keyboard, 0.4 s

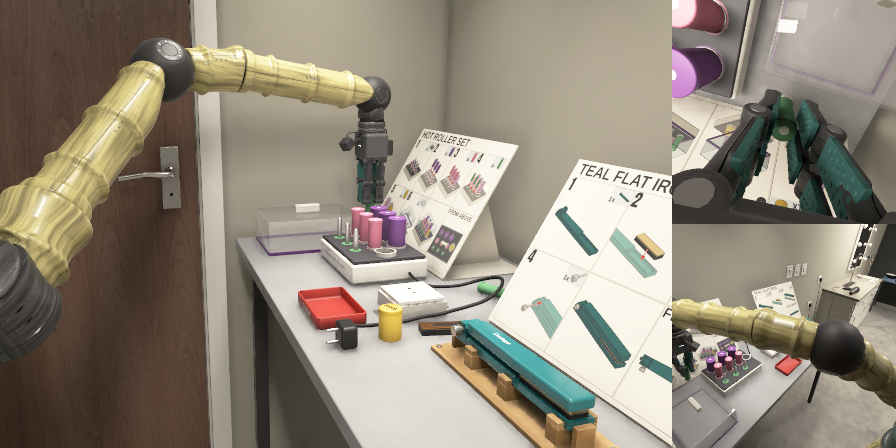R 83 268 1414, 0 100 0, -31 0 95, 18. Camera 1240, 0 23 97, 100 -1 0

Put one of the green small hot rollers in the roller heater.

> a33 r51 s57 x18
